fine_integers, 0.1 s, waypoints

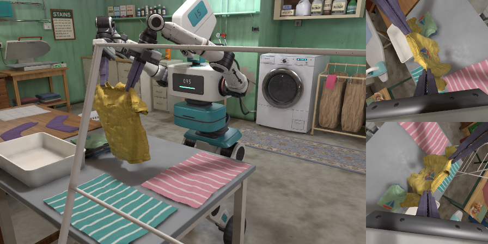R 604 -73 342, 32 27 -91, 79 46 41, 2. L 610 87 341, 30 -29 -91, -86 33 -39, 3. Base. Camera 1339 941 553, -74 -60 -30, -63 78 -1
60410,-7301,34203,14406,25582,6069,242,60978,8657,34101,-16421,24886,-6318,339,0,0,0

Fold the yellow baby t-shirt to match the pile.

59692,-7783,31219,14759,25157,6475,132,60329,8224,31214,-16648,24386,-6723,0,-15,-1,0
